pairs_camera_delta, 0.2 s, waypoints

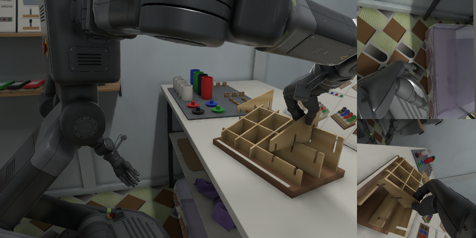R 300 0 583, 40 74 55, -45 -36 81, 0, tips 14 39 124, 23 53 126, 6 54 124, -10 43 56, -22 42 51. L -202 287 1200, 78 59 -21, 15 -51 -85, 96, tips 15 12 123, 21 -106 124, 4 -106 125, -13 -107 122, -28 -104 102. Base. Camera 1091, -1 -94 -34

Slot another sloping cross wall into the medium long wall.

R: position x=+0 y=+2 z=+0 thumb thumb_x=+2 thumb_y=+16 thumb_z=-6 index index_x=-2 index_y=-10 index_z=-4 middle middle_x=+0 middle_y=-7 middle_z=-4 ring ring_x=+0 ring_y=+0 ring_z=+0 little little_x=+0 little_y=+0 little_z=+0 | L: rotation rx=-0.1 ry=+0.0 rz=+0.0 thumb thumb_x=+0 thumb_y=+0 thumb_z=+0 index index_x=+0 index_y=+0 index_z=+0 middle middle_x=+0 middle_y=+0 middle_z=+0 | base forward=+0 left=+0 turn_left=+0.0
